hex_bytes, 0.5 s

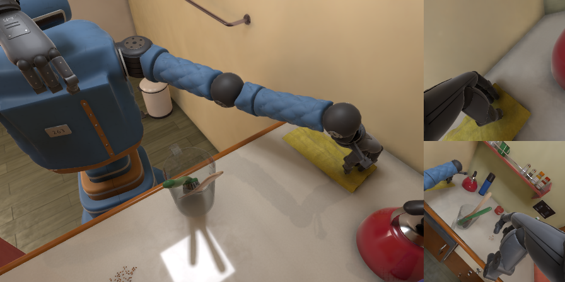R -295 288 407, 0 100 0, 68 0 -74, 28, tips 17 16 108, 27 77 109, 6 44 75, -13 40 66. L 347 584 422, -2 100 0, -93 -2 -37, 20, tips 17 -28 123, 25 -64 125, 6 -65 125, -14 -64 121. Camera 602, -4 74 67, 100 5 0

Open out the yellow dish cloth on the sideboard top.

800800800800800800B438008008008008008008008008008008008007F97C9804800800800D7E8047F480A7F87F97FD8007FD7FC7F97C5801
